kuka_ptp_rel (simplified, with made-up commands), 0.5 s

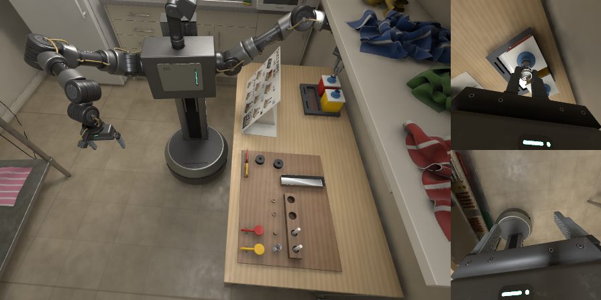R joints 137 33 -128 103 -72 35 152, 511 -300 154, 0 0 -100, 0 -100 0, 110. L joints 5 130 -72 57 -53 67 1, 78 851 190, 1 0 -100, 78 63 0, 22. Torso joints 612. Base. Camera 1073 151 949, -54 5 -84, 6 100 2

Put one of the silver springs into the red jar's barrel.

L: PTP_REL {A1 0.74, A2 -0.20, A3 0.39, A4 0.97, A5 -0.05, A6 -1.38, A7 0.04}
L: GRIP(12.0)
